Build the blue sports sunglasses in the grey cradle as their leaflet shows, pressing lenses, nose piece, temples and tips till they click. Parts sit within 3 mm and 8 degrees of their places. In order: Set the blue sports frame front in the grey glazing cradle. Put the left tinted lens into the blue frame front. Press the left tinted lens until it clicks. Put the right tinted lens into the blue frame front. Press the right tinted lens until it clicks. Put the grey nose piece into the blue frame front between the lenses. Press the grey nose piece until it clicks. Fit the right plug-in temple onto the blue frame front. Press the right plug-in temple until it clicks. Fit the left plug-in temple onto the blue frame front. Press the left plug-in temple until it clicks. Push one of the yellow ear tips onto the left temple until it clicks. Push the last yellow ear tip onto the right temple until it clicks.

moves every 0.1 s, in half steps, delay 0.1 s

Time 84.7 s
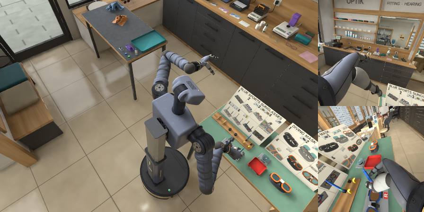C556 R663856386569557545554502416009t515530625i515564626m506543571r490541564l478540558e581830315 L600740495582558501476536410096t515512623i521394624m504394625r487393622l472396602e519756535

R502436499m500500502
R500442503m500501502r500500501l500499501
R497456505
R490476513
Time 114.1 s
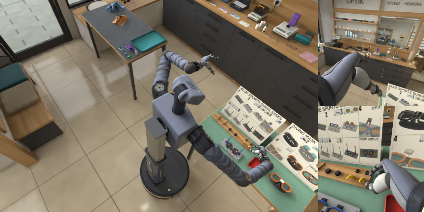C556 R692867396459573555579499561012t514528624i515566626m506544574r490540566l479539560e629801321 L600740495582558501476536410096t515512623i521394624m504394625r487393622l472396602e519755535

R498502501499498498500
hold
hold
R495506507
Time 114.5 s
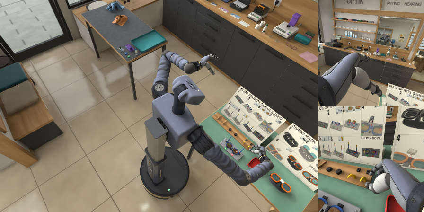C556 R692868396458574553578499563012t514528624i515566626m506544574r490540566l479539560e630801323 L600740495582558501476536410096t515512623i521394624m504394625r487393622l472396602e519756535

R489512515
R487512516
R489510515
R492508509
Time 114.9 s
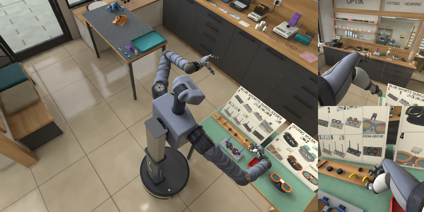C556 R690870399458574553578499563012t514528624i515566626m506544574r490540566l479539560e630802323 L600740495582558501476536410096t515512623i521394624m504394625r487393622l472396602e519756535

R495506507
hold
hold
Rt501503500i501494499
Rt501504500
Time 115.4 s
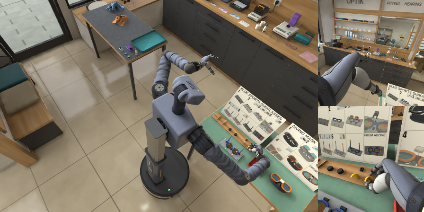C556 R689871401458574553578499563012t514528624i515566626m506544574r490540566l479539560e629803324 L600740495582558501476536410096t515512623i521394624m504394625r487393622l472396602e519756535

Ri500494500
Rt500503500i500496500
Rt500503500i500496500
Rt500503500i501495500
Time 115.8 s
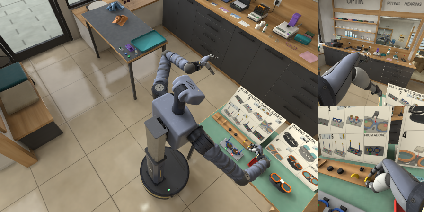C556 R689871400458574553578499563005t515532624i516560626m506544574r490540566l479539560e629803324 L600740495582558501476536410096t515512623i521394624m504394625r487393622l472396602e519756535

Rt500504500
Rt500504500i500501500
Rt500502500i500496499
Rt500505498i501492497m500500499r500500499l500500499
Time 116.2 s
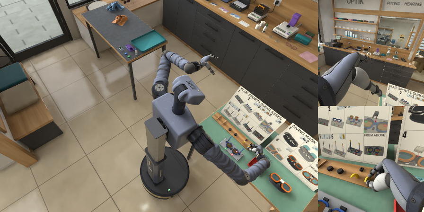C556 R689871400458574553578499563001t515534625i516557626m506544574r490540566l479539560e629803324 L600740495582558501476536410096t515512623i521394624m504394625r487393622l472396602e519756535

Rt501509497i502487496m500500497r500500497l500500497
Rt501510496i502488495
Rt501511497i502488496m500500497r500500497
Rm500500497r500500497l501501498
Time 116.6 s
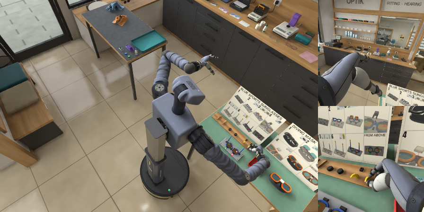C556 R689871401458574553578499563000t515535624i516556625m506544572r490540564l479539557e629803324 L600740495582558501476536410096t515512623i521394624m504394625r487393622l472396602e519756535

Rm500500497l501501498
Rm500500497r500500497l501501498
Rm500500497r500500497l500500498
R499498498
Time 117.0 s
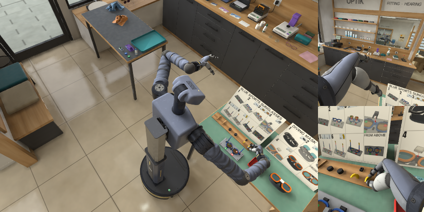C556 R689871401458574553578499563000t515535624i516556626m506544568r490540560l479540555e629803324 L600740495582558501476536410096t515512623i521394624m504394625r487393622l472396602e519756535

R499486498m500500497r500501497l500500498
R497472500e504478483
R485456504e500466469
R471446509503502500500m500501498r499501499l500501499e496460457
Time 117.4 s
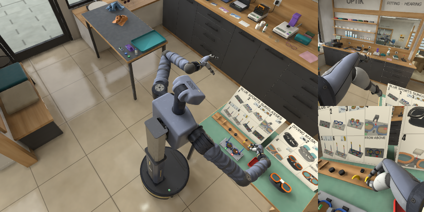C556 R688867401458574553578499563000t515535624i516556626m506544565r491541557l479540552e630801322 L600740495582558501476536410096t515512623i521394624m504394625r487393622l472396602e519756535

R449440514
R432436518502504499500
R420436519502504499500m500500499r500502499l500501499
R414440519502502499500
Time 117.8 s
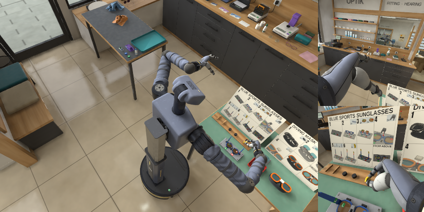C556 R676854404460574555580498561000t515535624i516556626m506545563r490542557l478541552e628790311 L600740495582558501476536410096t515512623i521394624m504394625r487393622l472396602e519756535

R413442520502502499500
R414446519503502500500
R425458516503502500500
R435468512
